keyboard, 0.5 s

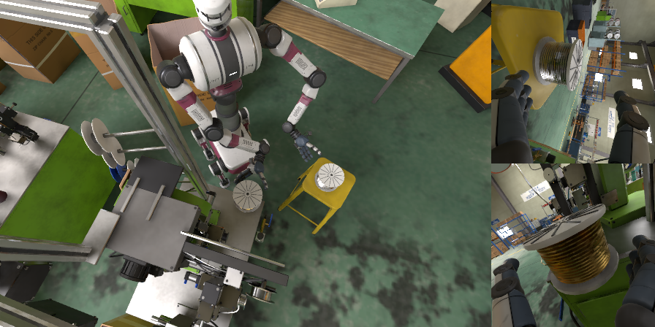R 18 1257 394, -30 0 -95, -90 34 28, 126, tips 0 -90 136, 23 88 138, 0 88 138, -23 88 138. L 406 1328 611, 64 28 -71, 19 -96 -21, 126, tips 0 73 145, 23 -72 147, 0 -72 147, -23 -72 147. Camera 2112, -1 92 39, 100 1 0

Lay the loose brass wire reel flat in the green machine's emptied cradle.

R> a1 k17 l55
